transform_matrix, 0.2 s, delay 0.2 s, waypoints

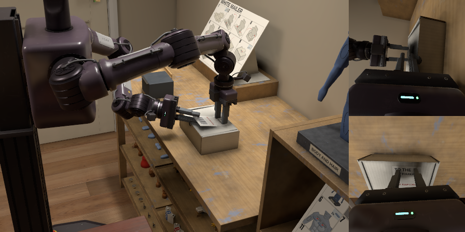R 574 -8 86, 0 0 -100, 21 -98 0, 35. L 483 2 94, 90 -43 -12, -14 -1 -99, 12. Base. Camera 63 -1281 829, 23 85 -48, 97 -25 1
right matrix: 0.979 0.206 -0.001 0.574 0.206 -0.979 0.000 -0.008 -0.001 0.000 -1.000 0.086; gripper: 0.035
left matrix: -0.423 -0.136 0.896 0.483 -0.904 -0.011 -0.428 0.002 0.068 -0.991 -0.119 0.094; gripper: 0.012
base: 0.000 0.000 0.000

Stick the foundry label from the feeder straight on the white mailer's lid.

right matrix: 0.977 0.214 0.010 0.574 0.214 -0.977 0.002 -0.008 0.010 0.001 -1.000 0.083; gripper: 0.036
left matrix: -0.422 -0.145 0.895 0.450 -0.904 -0.011 -0.428 0.022 0.072 -0.989 -0.126 0.100; gripper: 0.020
base: 0.000 -0.001 0.000
